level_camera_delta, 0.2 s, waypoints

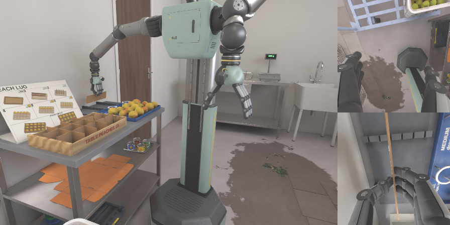R -593 301 1593, 0 100 0, 94 1 -34, 0, tips 0 -8 144, 23 7 146, 0 7 146, -23 8 146. L 199 165 644, 0 100 0, -81 0 58, 126, tips 0 76 145, 23 -74 147, 0 -74 147, -23 -74 147. Base. Camera 421, 1 27 96, 100 -2 0

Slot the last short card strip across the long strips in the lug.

R510469474500490499500t500517490i500491496m500490495r500491496 L500500500500500500500 B500500500
